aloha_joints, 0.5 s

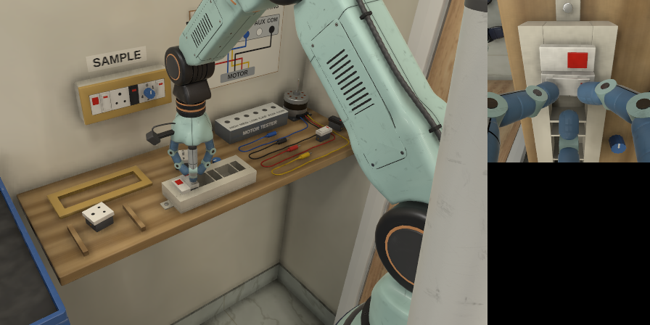R joints 12 31 97 2 44 31, 493 -110 916, -1 0 -100, 71 -71 0, 20, tips 0 -18 147, 15 8 146, -15 9 147. Torso joints 278. Base. Camera -56 456 1470, 49 -67 -56, -79 -61 5
[0.214, 0.549, 1.696, 0.039, 0.771, 0.544, 0.14, 0.000, -0.018, 0.147, 0.015, 0.008, 0.146, -0.015, 0.009, 0.147, 0.278, 0.000, 0.000, 0.000]

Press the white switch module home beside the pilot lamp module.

[0.212, 0.579, 1.694, 0.037, 0.745, 0.543, 0.17, 0.000, -0.022, 0.147, 0.020, 0.012, 0.148, -0.018, 0.011, 0.147, 0.277, 0.000, 0.000, 0.000]
